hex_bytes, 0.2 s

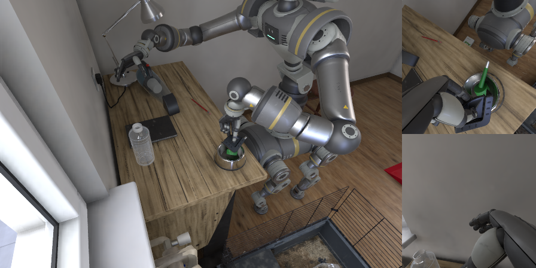R -267 439 788, 19 56 -80, -94 -13 -31, 81, tips 12 -11 103, 17 89 104, 4 89 105, -10 90 102, -24 88 86. L 113 573 580, 6 86 -51, 22 -51 -83, 0, tips 12 -36 104, 19 -47 106, 4 -46 105, -9 -36 47, -18 -35 43. Camera 1453, 0 69 73, 100 1 0

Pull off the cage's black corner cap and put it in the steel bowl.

80080080180080080000080080080080080080080080080080080080080080080086173480B8226AC9C5FFF800800800800800800800800800800800800800800800
